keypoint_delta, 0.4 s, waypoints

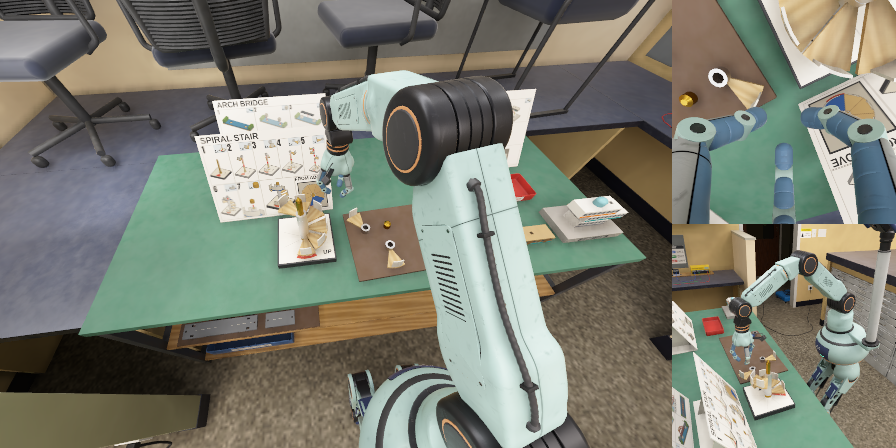R 2 554 533, -1 100 -1, -66 0 76, 35, tips 0 -26 146, 22 13 146, -22 13 147. Base. Camera 726, 0 81 58, 100 0 0

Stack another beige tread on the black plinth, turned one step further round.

R555587512496499503508500501t500500500i500500500m500500500
